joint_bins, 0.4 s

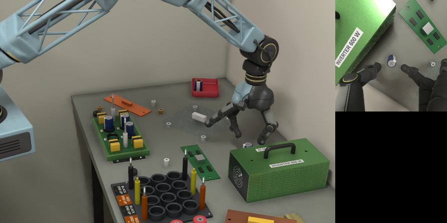R joints 34 50 26 85 -26 51 -116, 790 -231 79, 0 0 -100, -44 90 0, 52, tips 0 -39 176, 30 125 157, 0 37 178, -30 124 157. Torso joints 540. Base. Camera -179 -1329 922, 46 75 -47, 86 -52 2

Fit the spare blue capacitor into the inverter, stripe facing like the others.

128 128 128 128 128 128 128 88 128 128 128 128 128 128 128 128 128 128 128 128 128 128 128 128
